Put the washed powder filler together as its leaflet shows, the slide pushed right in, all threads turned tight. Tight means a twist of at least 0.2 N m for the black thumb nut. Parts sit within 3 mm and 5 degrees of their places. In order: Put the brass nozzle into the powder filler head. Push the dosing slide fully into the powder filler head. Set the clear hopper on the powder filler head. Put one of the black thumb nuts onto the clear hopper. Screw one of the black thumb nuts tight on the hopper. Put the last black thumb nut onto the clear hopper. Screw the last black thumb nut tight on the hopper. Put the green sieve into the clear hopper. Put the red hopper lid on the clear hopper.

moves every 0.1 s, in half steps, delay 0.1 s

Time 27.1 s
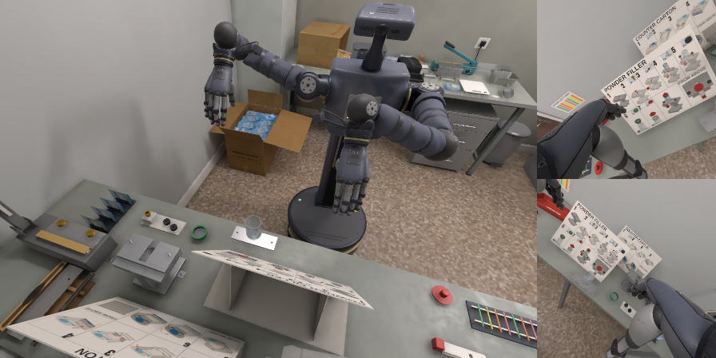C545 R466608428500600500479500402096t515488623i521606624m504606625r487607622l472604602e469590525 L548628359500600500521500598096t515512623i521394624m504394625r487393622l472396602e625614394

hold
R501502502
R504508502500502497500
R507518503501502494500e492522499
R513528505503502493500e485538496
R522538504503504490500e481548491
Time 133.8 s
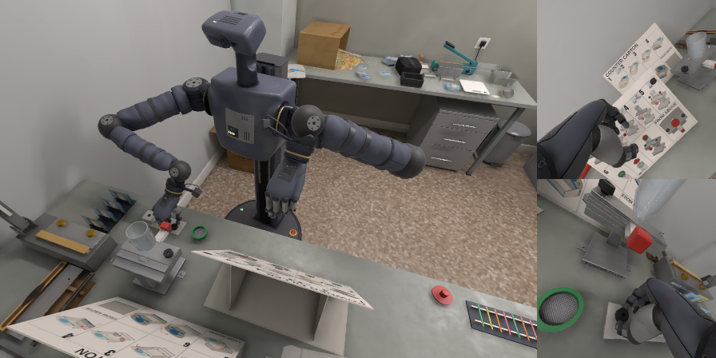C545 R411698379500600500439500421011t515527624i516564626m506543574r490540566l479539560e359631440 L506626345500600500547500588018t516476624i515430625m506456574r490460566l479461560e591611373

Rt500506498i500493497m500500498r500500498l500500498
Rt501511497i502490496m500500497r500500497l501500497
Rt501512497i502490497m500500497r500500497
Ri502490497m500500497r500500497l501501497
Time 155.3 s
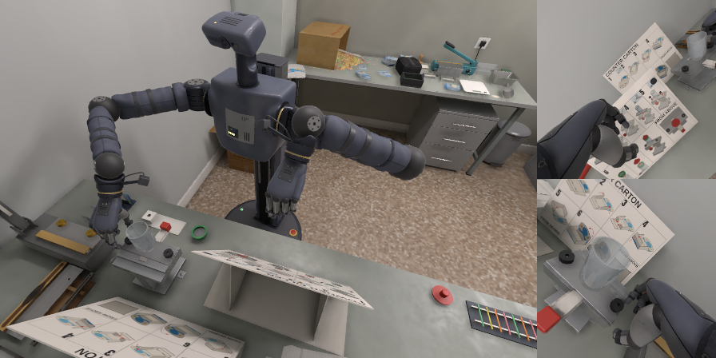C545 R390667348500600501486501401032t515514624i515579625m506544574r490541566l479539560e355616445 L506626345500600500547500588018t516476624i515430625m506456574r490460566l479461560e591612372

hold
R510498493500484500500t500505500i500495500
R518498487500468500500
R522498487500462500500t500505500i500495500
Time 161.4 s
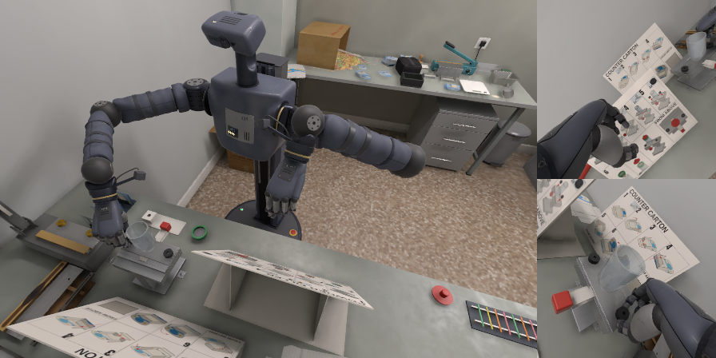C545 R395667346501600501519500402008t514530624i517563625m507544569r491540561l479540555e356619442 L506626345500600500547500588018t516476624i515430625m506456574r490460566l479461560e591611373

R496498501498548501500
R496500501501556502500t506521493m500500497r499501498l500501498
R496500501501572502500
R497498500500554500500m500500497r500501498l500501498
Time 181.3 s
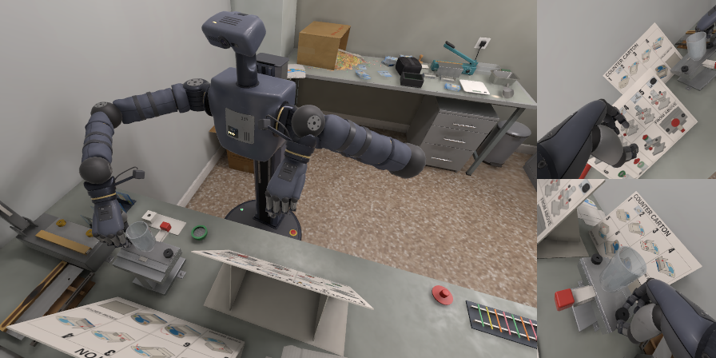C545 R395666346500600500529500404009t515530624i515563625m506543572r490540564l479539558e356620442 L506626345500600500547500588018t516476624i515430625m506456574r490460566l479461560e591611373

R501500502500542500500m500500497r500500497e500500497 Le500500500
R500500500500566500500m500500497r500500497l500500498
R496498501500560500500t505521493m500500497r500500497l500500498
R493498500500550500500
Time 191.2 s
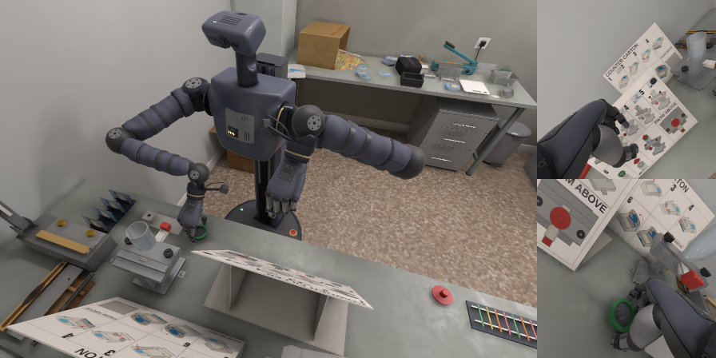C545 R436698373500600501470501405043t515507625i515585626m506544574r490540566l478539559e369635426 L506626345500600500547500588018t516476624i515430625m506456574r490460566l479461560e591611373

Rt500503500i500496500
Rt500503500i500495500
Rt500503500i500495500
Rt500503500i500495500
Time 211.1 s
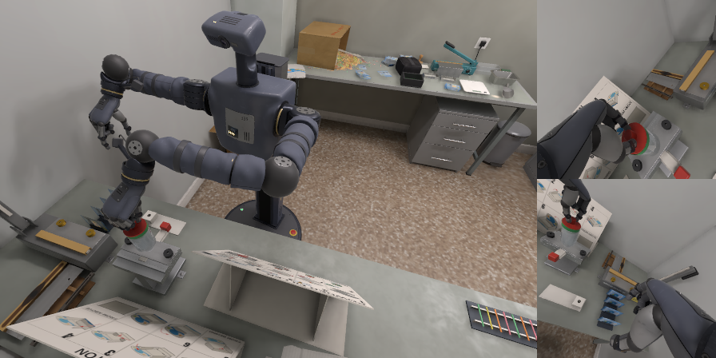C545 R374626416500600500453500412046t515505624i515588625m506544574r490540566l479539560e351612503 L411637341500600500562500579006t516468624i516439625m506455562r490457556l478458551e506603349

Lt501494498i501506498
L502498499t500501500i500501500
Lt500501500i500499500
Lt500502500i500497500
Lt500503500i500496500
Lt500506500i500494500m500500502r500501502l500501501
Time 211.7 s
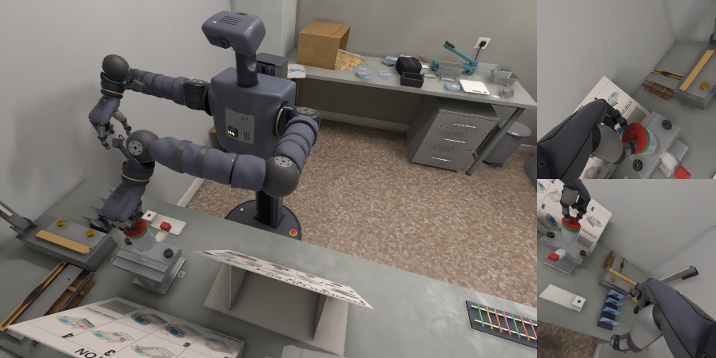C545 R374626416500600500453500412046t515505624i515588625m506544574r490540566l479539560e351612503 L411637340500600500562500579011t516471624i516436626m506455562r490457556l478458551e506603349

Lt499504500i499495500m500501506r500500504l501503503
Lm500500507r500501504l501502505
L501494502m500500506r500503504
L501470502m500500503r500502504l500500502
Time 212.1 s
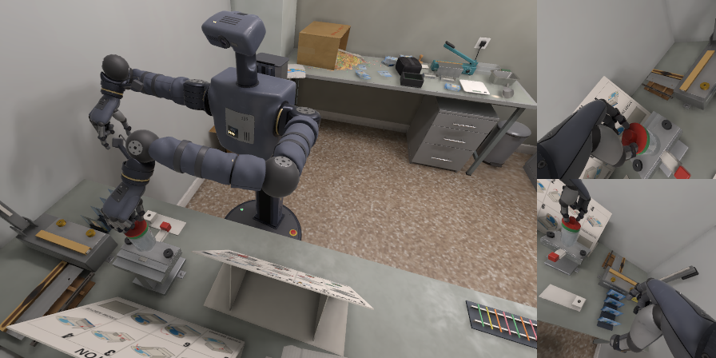C545 R374626416500600500453500412046t515505624i515588625m506544574r490540566l479539560e351612503 L411637340500600500562500579017t515475624i515430626m507455569r490459561l479461555e506602349

L505444504m500500502r500501505l500500502
L527440517m500500502
L553450533m500500502l500500502
L572470539m500500502e559480493
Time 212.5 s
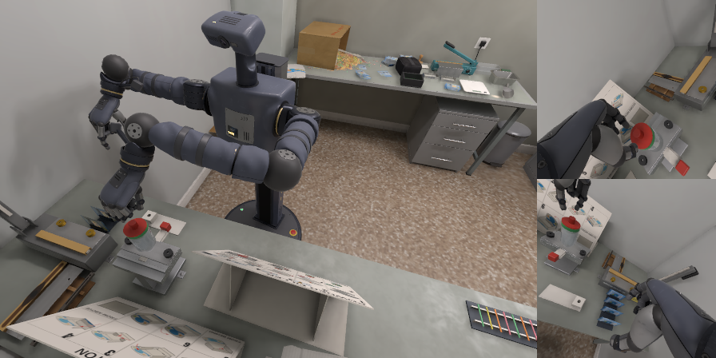C545 R374626416500600499453500412046t515505624i515588625m506544574r490540566l479539560e351612503 L415626343500600500562500579018t515475624i515430626m507456572r490460565l478461557e507598350

L579486542l500500502e566486492
L577496543m500500501
L570500543m500501501l501500501
L561502537
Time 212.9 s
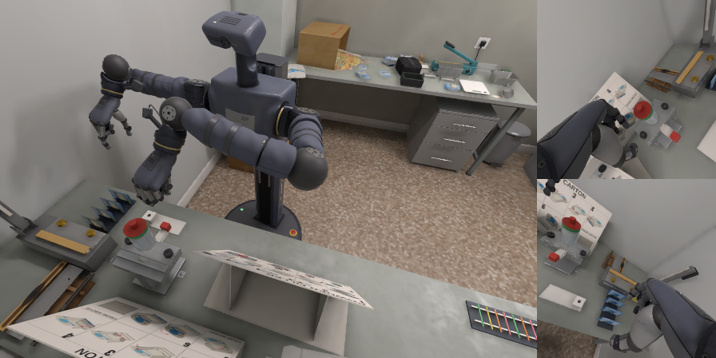C545 R375626416500600500453500412046t515505624i515588625m506544574r490540566l479539560e351612503 L432623352500600500562501579017t515475624i515430626m507456573r490460566l478461559e521595348

L551502530
L529500516
hold
L500500500
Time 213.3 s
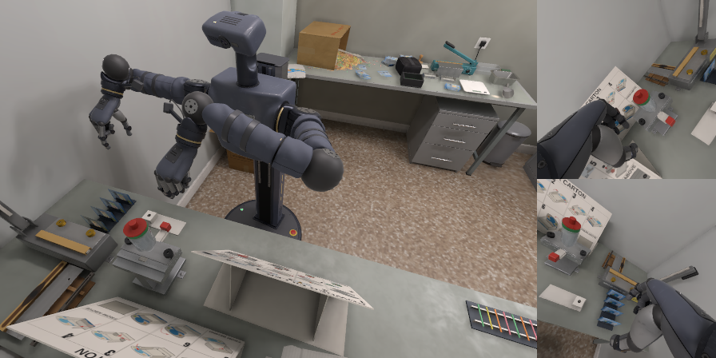C545 R375626416500600499453500412046t515505624i515588625m506544574r490540566l479539560e351612503 L441623358500600500562500579017t515475624i515430626m507457574r490460566l479461559e529596347

hold
hold
hold
hold
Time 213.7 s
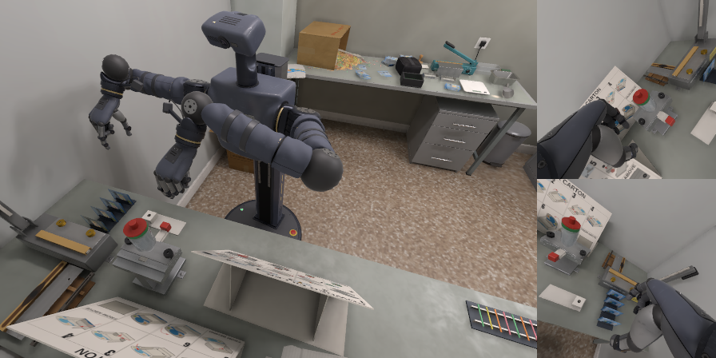C545 R374626416500600500453500412046t515505624i515588625m506544574r490540566l479539560e351612503 L441623358500600500562500579017t515475624i515430626m507457574r490460566l479461559e529596347

hold
hold
hold
hold
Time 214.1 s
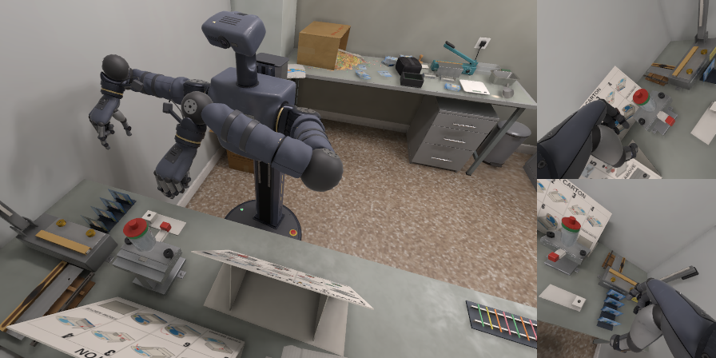C545 R374626416500600500453500412046t515505624i515588625m506544574r490540566l479539560e351612503 L441623358500600500562500579017t515475624i515430626m507457574r490460566l479461559e529596347

hold
hold
hold
hold
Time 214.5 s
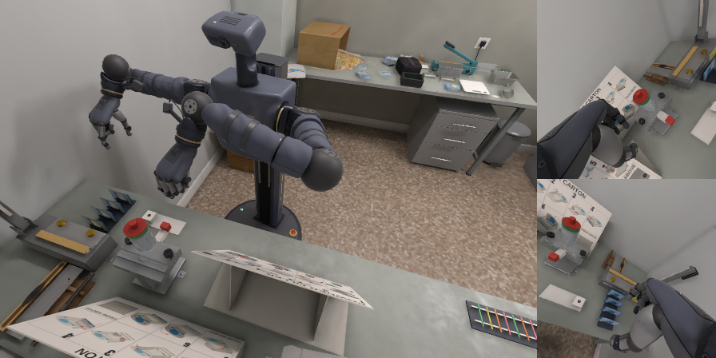C545 R374626416500600500453500412046t515505624i515588625m506544574r490540566l479539560e351612503 L441623358500600500562500579017t515475624i515430626m507457574r490460566l479461559e529596347

done
